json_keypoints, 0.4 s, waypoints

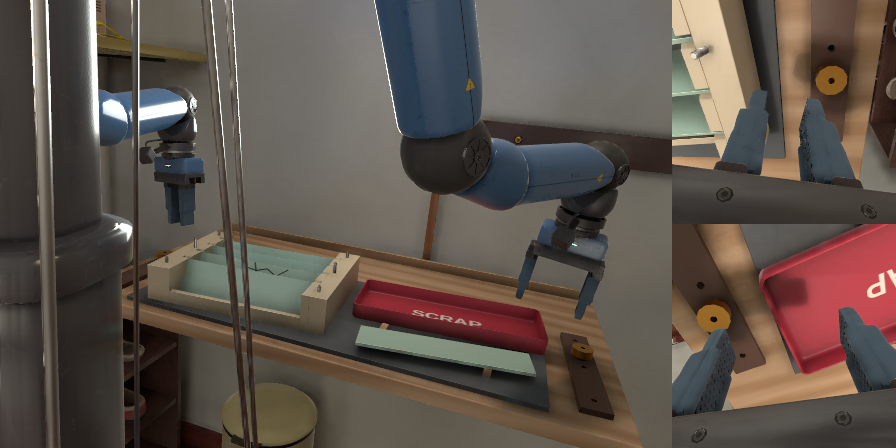R 412 -510 96, 10 9 -99, 26 96 12, 81. L 518 188 110, -5 -8 -100, 39 92 -10, 27. Base. Camera -401 -285 390, 95 16 -26, 19 -98 9
{"right": {"points": [399.3, -521.4, 215.2, 398.9, -558.8, 90.6, 424.6, -462.1, 102.2]}, "left": {"points": [524.2, 198.2, 229.7, 527.2, 209.7, 107.9, 508.7, 166.3, 112.6]}, "base": [0.0, 0.0, 0.000]}

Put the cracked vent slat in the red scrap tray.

{"right": {"points": [400.3, -439.0, 228.7, 412.2, -454.5, 100.0, 456.6, -370.5, 133.4]}, "left": {"points": [528.3, 118.5, 230.0, 515.2, 104.3, 109.4, 480.0, 79.3, 124.8]}, "base": [0.1, 0.0, 0.000]}
